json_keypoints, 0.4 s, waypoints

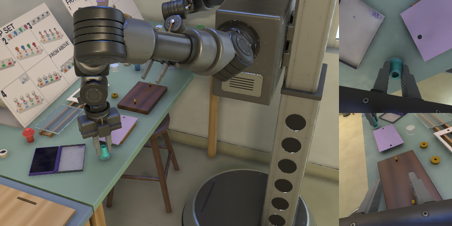R 388 62 76, 14 81 -57, 99 -17 0, 50. L 382 419 31, 0 0 -100, -68 -73 0, 21. Base. Camera -150 1173 781, 32 -75 -57, -93 -37 -3
{"right": {"points": [371.9, -35.1, 144.7, 353.5, 67.6, 75.8, 422.6, 56.0, 75.7]}, "left": {"points": [382.0, 418.7, 150.6, 367.9, 404.0, 30.6, 395.6, 434.0, 30.7]}, "base": [0.0, 0.0, 0.000]}

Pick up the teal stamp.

{"right": {"points": [371.6, -35.3, 145.0, 353.2, 67.4, 76.1, 422.3, 55.8, 76.0]}, "left": {"points": [384.3, 395.8, 198.1, 376.0, 377.8, 79.3, 389.7, 392.7, 77.8]}, "base": [0.1, 0.0, 0.000]}
